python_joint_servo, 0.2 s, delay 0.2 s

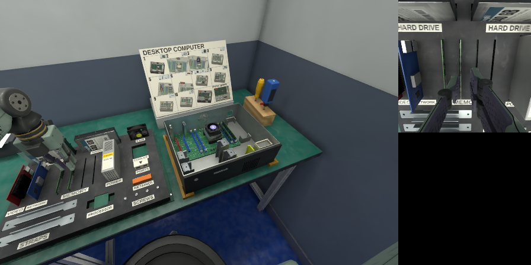R joints -78 100 84 91 79 96 -15, 687 283 62, 0 -1 -100, 1 -100 1, 18. Torso joints 613. Base. Camera 233 -29 512, 67 -26 -69, -36 -93 0
arm.servo_j([-1.366, 1.751, 1.465, 1.597, 1.379, 1.667, -0.256])
arm.gripper.move(0.018)
torso.move(0.613)
base.move(0.000, 0.000, 0.000)

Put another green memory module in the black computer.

arm.servo_j([-1.375, 1.730, 1.489, 1.596, 1.408, 1.643, -0.240])
